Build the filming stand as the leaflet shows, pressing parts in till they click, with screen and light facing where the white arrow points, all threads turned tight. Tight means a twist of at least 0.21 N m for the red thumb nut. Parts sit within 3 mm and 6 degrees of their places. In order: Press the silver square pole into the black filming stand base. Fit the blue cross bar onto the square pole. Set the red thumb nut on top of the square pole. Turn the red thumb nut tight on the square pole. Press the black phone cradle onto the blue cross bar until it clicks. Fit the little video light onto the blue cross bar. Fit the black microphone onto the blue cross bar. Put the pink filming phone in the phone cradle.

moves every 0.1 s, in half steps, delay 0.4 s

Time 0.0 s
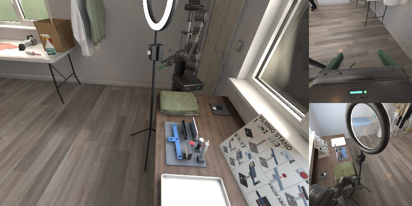C535 R520634589420556523521491597110e603530617

hold
B499499500
B496495500
R500500500 B492489501
B488483502
B485478502
B482473502
B478469503
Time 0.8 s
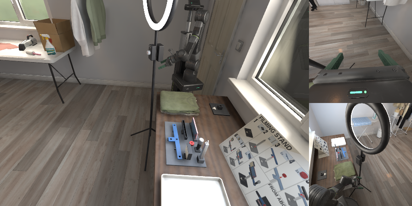C535 R519634589420556523521491597110e602530618

B474464503
B471460503
B469456504
B467452504
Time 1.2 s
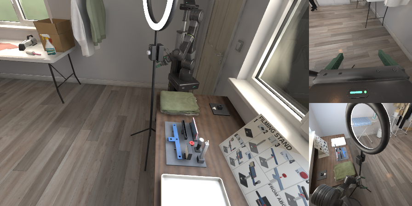C535 R507634592420556522520491597110e592530621

B465449504
B462446505
B461444505
B459442505
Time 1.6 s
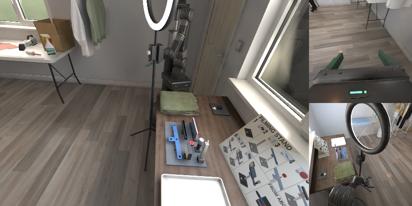C535 R487634598420556521519491598110e572530627

B459441505
B458440505
B458440505
B458441505
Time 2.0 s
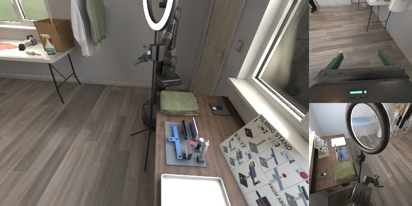C535 R459634606420556520518491598110e545530636

B459442505
B460442505
B461444505
B462446505
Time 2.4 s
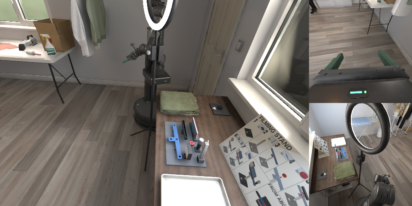C535 R430634613419556519516491598110e515530644

B464449504
B466452504
B469456504
B472460504
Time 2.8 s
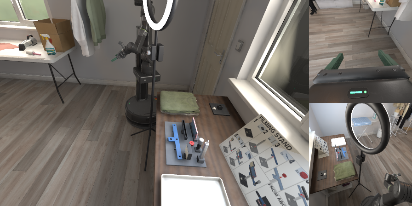C535 R401634620419556518515491598110e486530653

B475464503
B478468502
B481473502
B485479502
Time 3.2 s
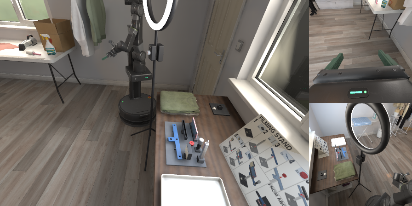C535 R378634625419556517514491599110e461530659

B488484502
B492489501
B496494500
B499497502
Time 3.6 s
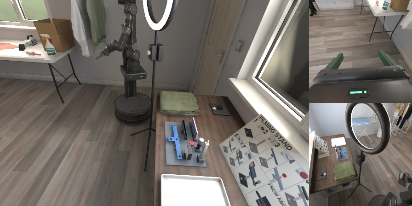C535 R362634628419556516513491599110e445530663

B499494508
B497488517
B495480525
B494474533
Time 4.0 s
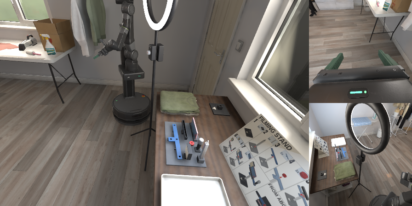C535 R358634629419556516513491599110e438530665

B494468541
B493463548
B492457554
B491452561
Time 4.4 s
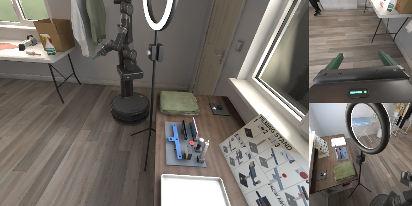C535 R355634624418556511507491599110e434530664

B490448567
B490445571
B490442575
B489439578
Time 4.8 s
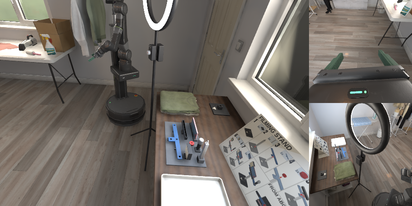C535 R348634609417556498492491599110e421530660

B489437581
B489435582
B489435583
B489435583
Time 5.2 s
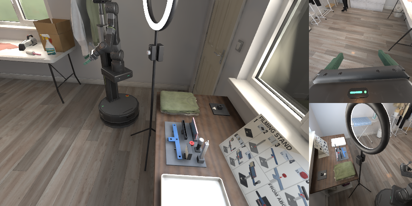C535 R343634585420556480470491595110e403530652

B490436582
B490437580
B489440577
B489443573
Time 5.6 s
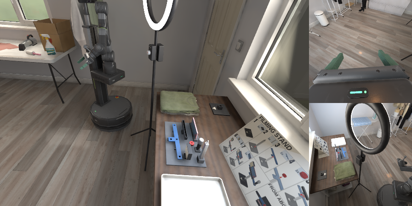C535 R342634557427556461448491585110e385530638

B490446569
B491450564
B492454559
B492459552
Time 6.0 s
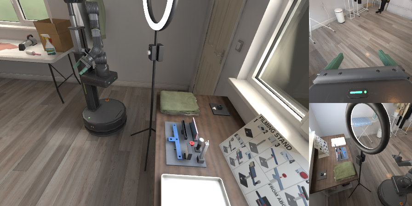C535 R349634532438556445429491570110e371530619

B493465545
B494471538
B495477530
B496483522
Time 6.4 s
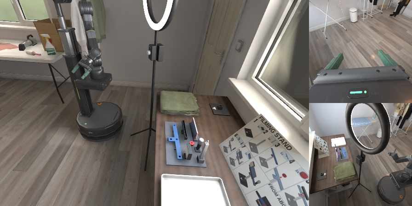C535 R358634513450556434417491555110e363530602

B497489514
hold
B500497501
B501494501
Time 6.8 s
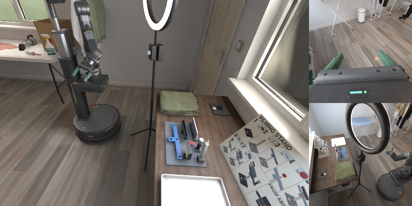C535 R365634503457556429412491546110e360530592

B502488504
B503482506
B503477507
B503473508
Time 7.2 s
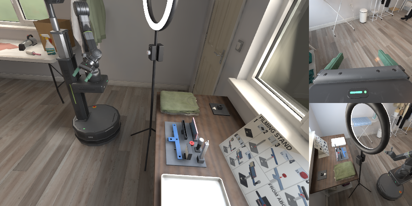C535 R366634501458556428411491545110e359530589

B504469509
B505464511
B506459513
B506455514
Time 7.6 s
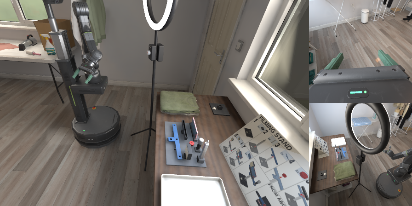C535 R370634493460556428410491543110e361530582

B506451515
B507447516
B508444517
B508441518
